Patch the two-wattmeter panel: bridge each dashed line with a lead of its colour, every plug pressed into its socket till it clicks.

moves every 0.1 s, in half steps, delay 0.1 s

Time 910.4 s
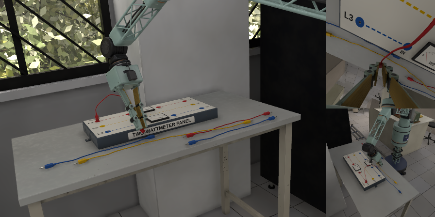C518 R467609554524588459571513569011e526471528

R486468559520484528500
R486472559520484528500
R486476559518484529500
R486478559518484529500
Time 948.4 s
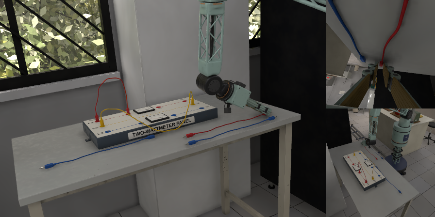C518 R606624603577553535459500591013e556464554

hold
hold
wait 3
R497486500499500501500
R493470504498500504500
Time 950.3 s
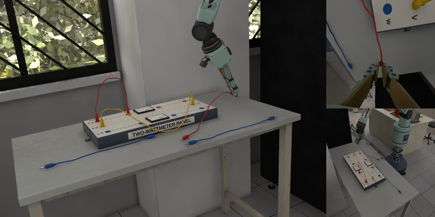C518 R574601620539590519482487598011e578429545

R439482536496512541500
R437484535498510542500
R437484535498510542500
R436486536498512542500
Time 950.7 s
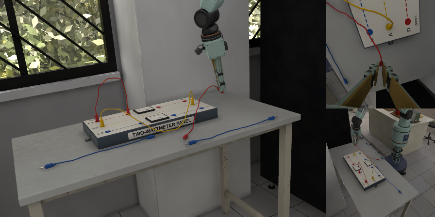C518 R560597627515598514495486599011e586426547

R436488536496512541500
R436490533496510541500
R434492535498512542500
R434494535498512542500
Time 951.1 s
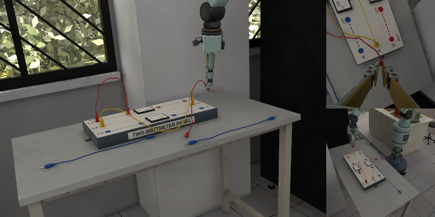C518 R547594634490599512507489599011e592426550

R434498535498510542500
R434502535498510542500
R436512533498512540500
R439522531498510537500
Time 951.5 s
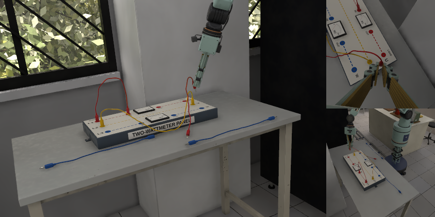C518 R533593641465593512517494598011e596431556

R455534525500508530500
R475538517502506520500
R491532505
R497524500
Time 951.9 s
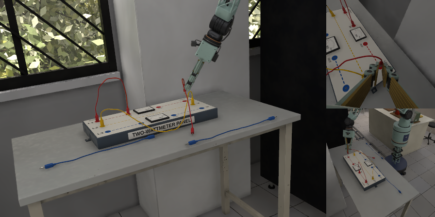C518 R523599647449585513524499597011e596440562

R499514499
hold
R500502500
hold
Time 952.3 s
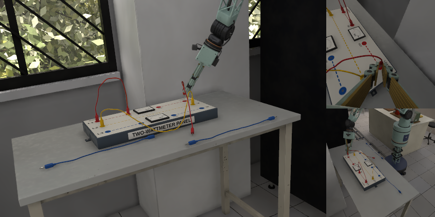C518 R523602647448584514524499597011e596442564

hold
hold
R500508500499500501500
R499516499498500504500
R499518499
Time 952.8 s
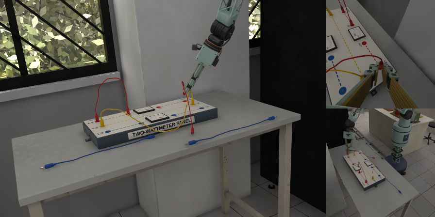C518 R523603647448584514524499597011e596442564

R501514499
R503512500
R501516501
R500518500
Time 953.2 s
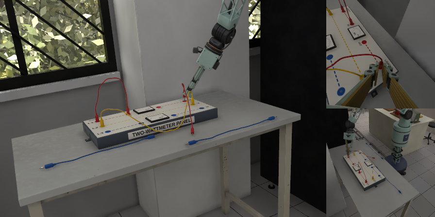C518 R523606646446583513524500597011e596445566

R500520500
R500514500
hold
hold
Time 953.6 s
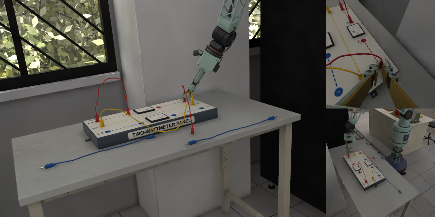C518 R523609647446583513524500597011e596447567

R499514499500500497500
R499524499500500497500
R497530500499500496500
R497534500
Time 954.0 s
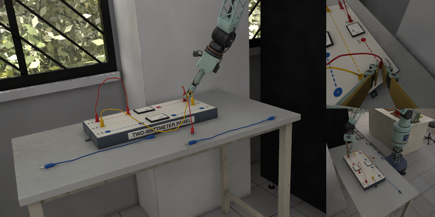C518 R523610647447583514524500597011e595448567

R497530500499500496500
hold
R499520499497500497500
R499510499
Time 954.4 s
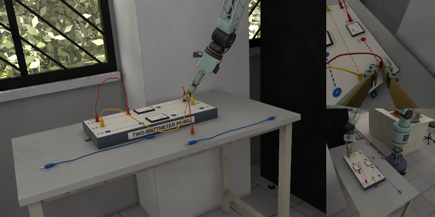C518 R522611647447583513524500597011e595448568

R501504499500500500500
R501498499
hold
hold
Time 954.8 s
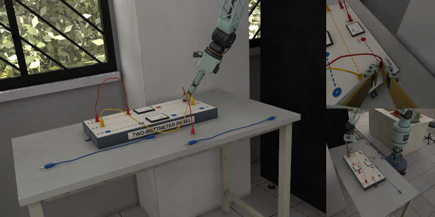C518 R522611647446583514524500597011e595448568

R501498499500500500518
hold
hold
hold
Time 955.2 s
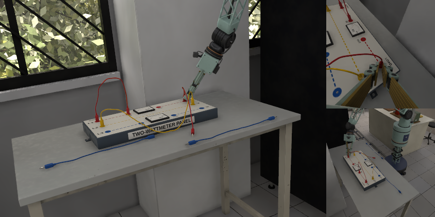C518 R522611647446583514524500597012e595448568

R500498500
hold
hold
hold
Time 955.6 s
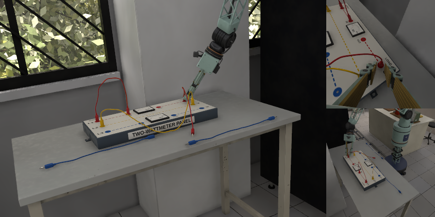C518 R523611647446583513524500597029e595448567

R506488497
R516474494499500499500
R529450487496504498500
R535434479495508497500
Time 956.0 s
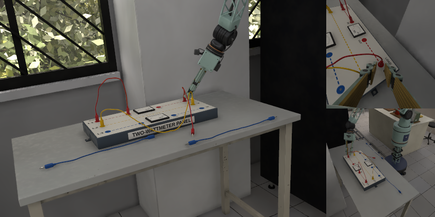C518 R524608646446583513524500597029e596445566

R536420465489516494500
R532414455484522491500
R524424449479528489500
R515438448479530489500
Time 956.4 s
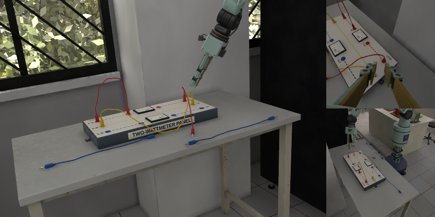C518 R532590638451586514538507592029e601430557

R508454449478530490500
R503462452478532490500
R500468452477532489500
R498474453479532489500
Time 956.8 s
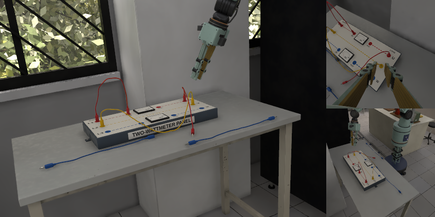C518 R534580628459591512559516579029e601418546

R497480455479532489500
R497482455481532490500
R495486456481532490500
R495490456479532492500
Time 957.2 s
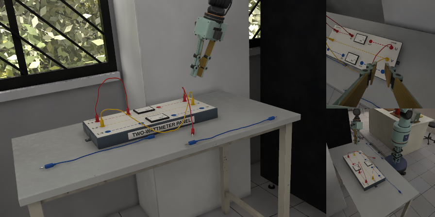C518 R534575618468594508578522559029e598412538

R494492457479532492500
R495494459482534492500
R494496457482534492500
R494500457482534492500
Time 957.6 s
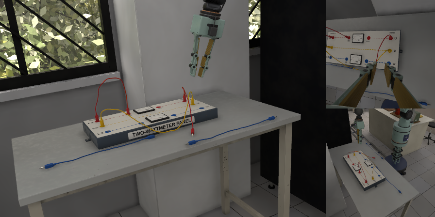C518 R533573610473596503589523538029e595409534

R495502459482532492500
R495504459483532493500
R495506459483534493500
R495508459483534493500
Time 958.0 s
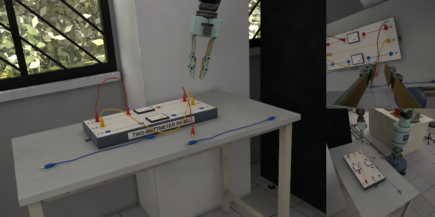C518 R531574600479598497597521508029e592408531

R495510459485534492500
R497514457485534492500
R497518457485534495500
R497520457485536495500
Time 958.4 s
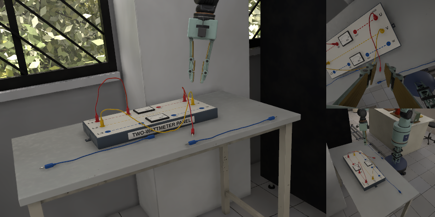C518 R530576591483598492597516481029e589408529

R497524457486536494500
R498528456486534494500
R500534455486534494500
R500540455488534492500
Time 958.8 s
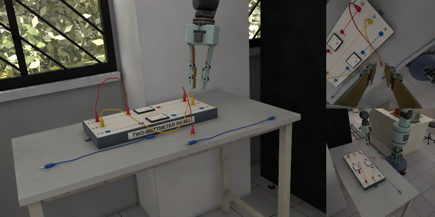C518 R530582582484598487589508454029e587409529

R498546456489532494500
R499550460490528495500
R500546476495518497500
R498536486497510497500
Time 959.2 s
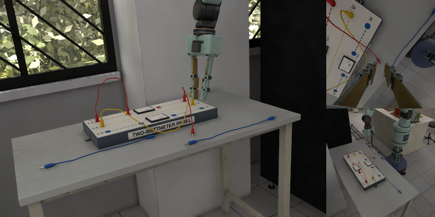C518 R530592573485597483576501435029e582413530

R499518496
hold
R500500500
hold
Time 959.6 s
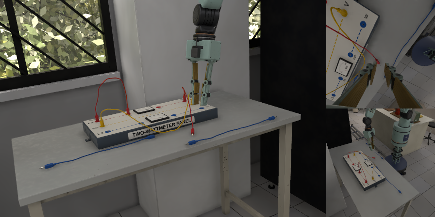C518 R530595572485598483574500433029e580416532

R500500500499498501500
R500502500497496503500
R499504501496492504500
R496508501490486507500
R494512503485480508500
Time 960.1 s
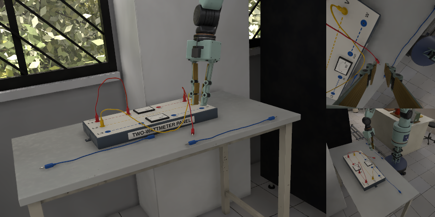C518 R530596572485597482576500435030e581416533

R493518504481474509500
R491520502480470510500
R491524502478470512500
R490526501478472512500
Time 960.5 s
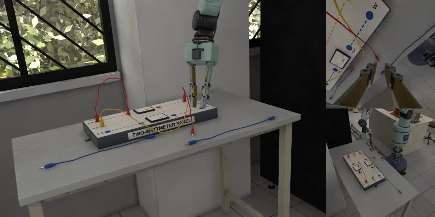C518 R528599572484593467587497451029e579425542

R487530501479472513500
R484536501481470515500
R483544499481470515500
R482554498481474515500
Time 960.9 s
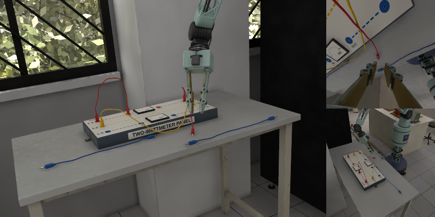C518 R526604573486586452595499469029e576441553

R481566493484480515500
R482570489489484512500
R486556488495492507500
R493536490498498504500
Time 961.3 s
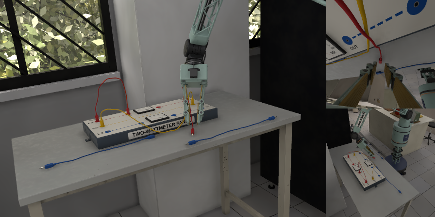C518 R521618571489577438599506489029e570460562

R500516494
hold
hold
R499498501501502499470
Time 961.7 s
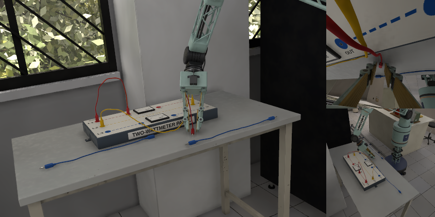C518 R521623570488576437599507490029e569464563

hold
R500500500500500500500
hold
hold
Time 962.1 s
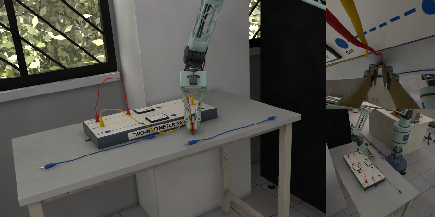C518 R521623570488577437599507489012e569464563

hold
hold
hold
R500488500503500500500
R497472500504500499500
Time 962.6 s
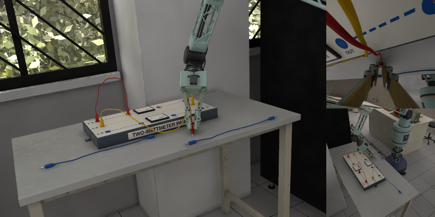C518 R521623570488577437599507489011e569464563

R496454501512502495500
R491446505519506491500
R487444509526508487500
R485450513530508486500
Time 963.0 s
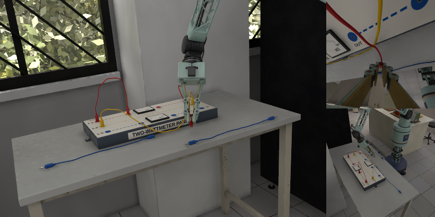C518 R520614571488582443599505487011e569453557

R481460517535508485500
R479466522535508485500
R476474524535508485500
R476478527535508485500
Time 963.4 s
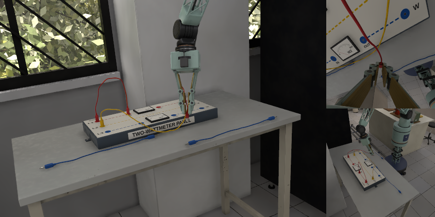C518 R515605575494594467598499480011e567436544

R474480531535510485500
R471482534535510485500
R471486537535508485500
R470488538536508486500
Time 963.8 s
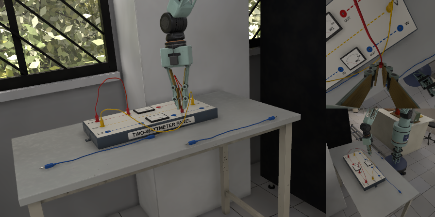C518 R510601582503599490596494472011e562430533

R468488542538510485500
R467490544538510485500
R466494546538510485500
R466494549538508485500
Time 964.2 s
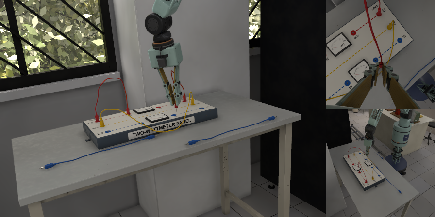C518 R503598590513598513593493464011e554429525

R463496555538508485500
R463498558538510485500
R461500562539510486500
R460500563539508486500
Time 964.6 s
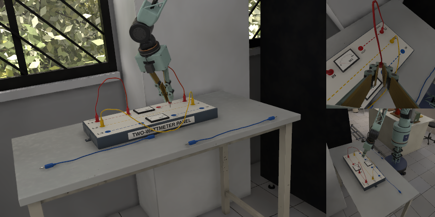C518 R497597600523592532590493456011e543437520

R458504567539508484500
R457506571539508484500
R458510573538508485500
R461512570535506488500
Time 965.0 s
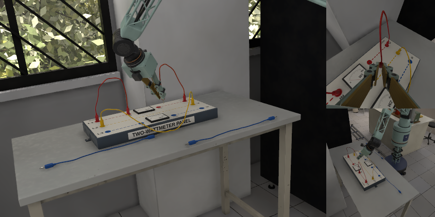C518 R487597616536577552585496447011e531453520

R469518558529502490500
R479522540522500494500
R492522521514498498500
R498520507507498499500
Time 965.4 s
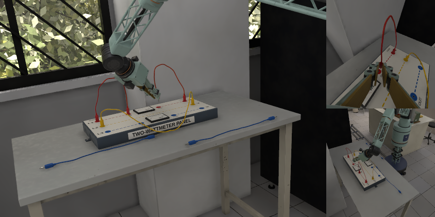C518 R481601626543566562583499444011e522471522

hold
R500506500
hold
hold
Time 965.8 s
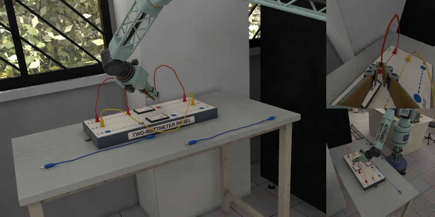C518 R481603627542564564583500444011e521474522

hold
hold
R501500501497500503500
R501498501496500504500
R501498501494500505500
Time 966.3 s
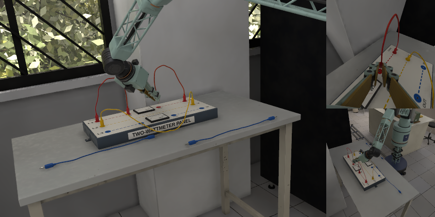C518 R481603627542565563583500444011e521474522

R500500500494500505500
R500502500491500505500
R500500500491500505500
R500498500493500507500
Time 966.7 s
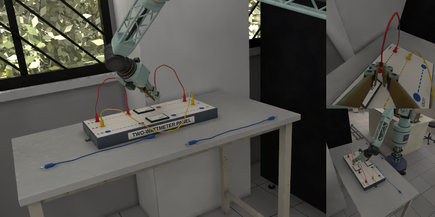C518 R481603627540570560583501444011e523471523

R500498500493500507500
R500498500494500505500
R501500501494500505500
R501500501494500505500
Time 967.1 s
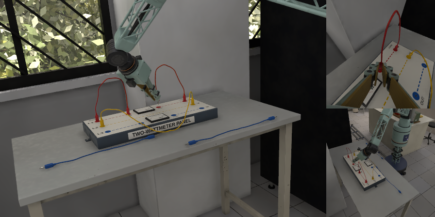C518 R481602627537574556583501444011e525468525

R501500501494500505500
R500504500
R500510500
R500514500
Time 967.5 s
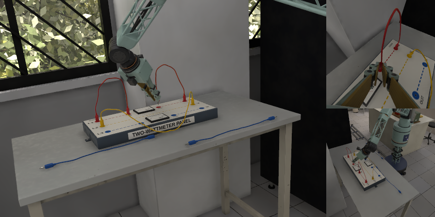C518 R481603627534577554583502444011e527466526

R500512500
R499512499
R500514500
R500518500
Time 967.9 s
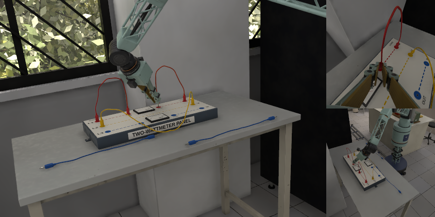C518 R481605627535577554583502444011e526468526

R500520500
R500514500
hold
hold
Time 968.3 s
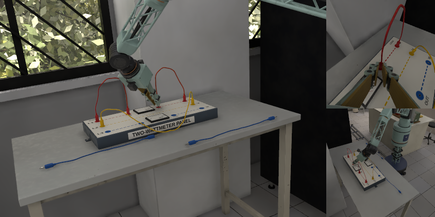C518 R481608627535576555583502444011e526470526

hold
R501516501496500501500
R503526503
R503534503497500503500
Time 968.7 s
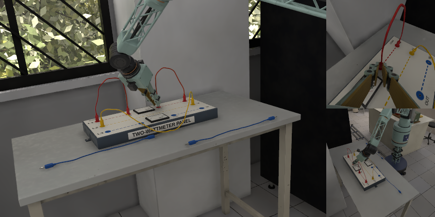C518 R481609627535577554583502444011e526471527

R503538503496500504500
R503534503
hold
R501522501497498503500
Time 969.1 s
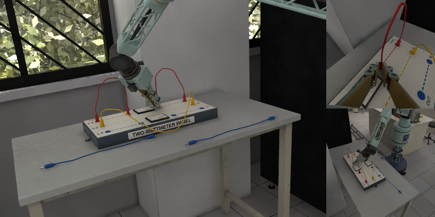C518 R481610627535577554583502444011e525472527

R501512501499498501500
R501504499
R501498499500500500500
hold
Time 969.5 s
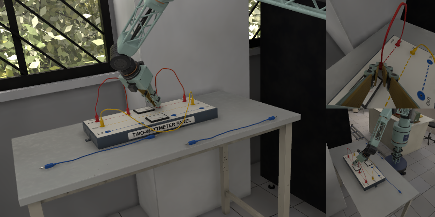C518 R481610627534577554583502444011e526471527

hold
R500496500500500500518
hold
hold
hold
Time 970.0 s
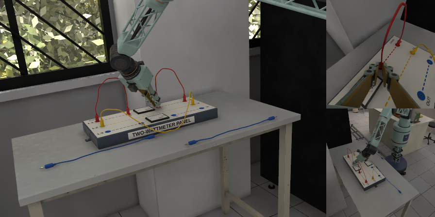C518 R481610627534577554583502444013e526471527

R500502500
hold
hold
hold
R498490491
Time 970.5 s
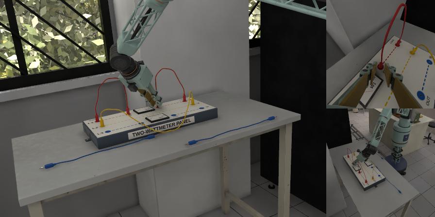C518 R481610627534577554583502444030e526471527

R494478481499500501500
R493460463494502505500
R500450449488504511500
R516452434482506519500
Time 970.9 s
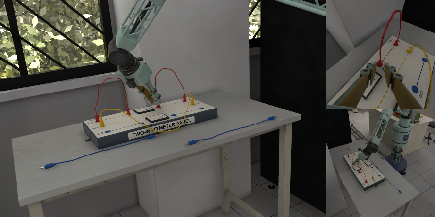C518 R480604622533579552583503444030e526466524

R531462429476508524500
R543474434473510527500
R547484442472510528500
R551492446469510528500
